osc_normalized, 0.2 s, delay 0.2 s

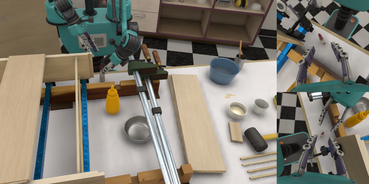R 414 -8 193, 22 43 -87, 89 -46 0, 42. L 467 63 113, -39 -38 -84, -69 72 0, 60. Camera 1443 -19 892, -70 18 -69, 19 98 6

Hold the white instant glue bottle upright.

[0.000, 0.000, 0.000, 0.000, 0.000, 0.000, 0.28, -0.032, -0.038, -0.075, 0.000, 0.007, 0.007, -0.03]
